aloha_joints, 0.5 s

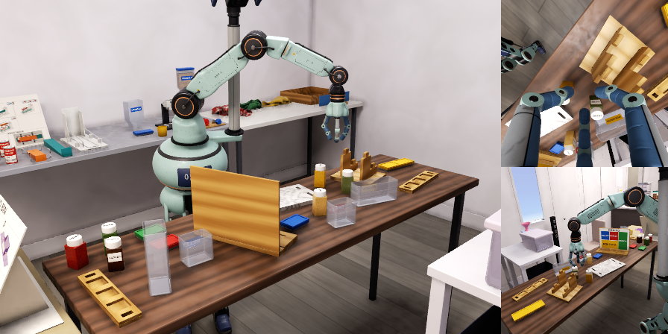R joints -67 43 71 -8 63 32, 232 566 989, 1 0 -100, 78 62 1, 38, tips 0 -27 147, 23 13 147, -23 13 147. Torso joints 282. Base. Camera 1918 -213 1470, -92 23 -31, 25 97 -2
[-1.174, 0.747, 1.240, -0.142, 1.105, 0.562, 0.26, 0.000, -0.027, 0.147, 0.023, 0.013, 0.147, -0.023, 0.013, 0.147, 0.282, 0.000, 0.000, 0.000]

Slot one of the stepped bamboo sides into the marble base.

[-1.226, 0.972, 0.891, -0.136, 1.225, 0.631, 0.27, 0.000, -0.027, 0.147, 0.024, 0.014, 0.146, -0.024, 0.014, 0.146, 0.282, 0.000, 0.000, 0.000]
